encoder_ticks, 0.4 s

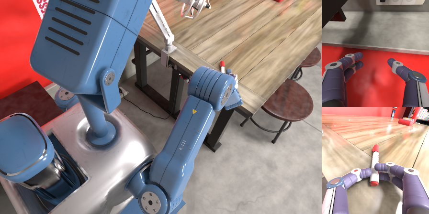R joints 137 -12 98 133 -43 -66, 716 -27 753, 73 56 -38, 66 -73 18, 8, tips 0 -16 129, 12 6 129, -12 13 131. L joints 100 41 52 -78 -28 20, 566 738 505, 16 66 -74, -99 11 -12, 56, tips 0 37 145, 12 -36 147, -12 -36 147. Torso joints 413. Camera -26 -311 1491, 43 40 -81, 71 -70 3
3603,1906,3168,3564,1559,1298,8,0,-16,129,12,6,129,-12,13,131,3182,2520,2635,1160,1730,2281,56,0,37,145,12,-36,147,-12,-36,147,413

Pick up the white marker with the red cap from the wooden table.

3604,1907,3170,3568,1559,1294,0,0,-11,126,12,7,129,-12,5,128,3182,2520,2635,1160,1730,2281,56,0,37,146,12,-36,147,-12,-36,147,413
